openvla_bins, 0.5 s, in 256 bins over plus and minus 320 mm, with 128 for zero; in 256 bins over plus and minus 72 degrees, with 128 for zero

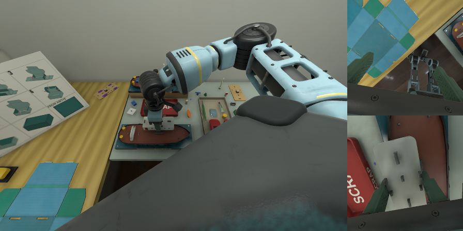R -67 32 522, 0 58 81, 0 81 -58, 56. L -408 55 103, 0 58 81, 84 -44 31, 110. Base. Head -32 54. Camera 518, 0 -58 -81

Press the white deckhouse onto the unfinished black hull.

128 142 129 128 128 128 119 128 128 128 128 128 128 255 128 128 128 128 128
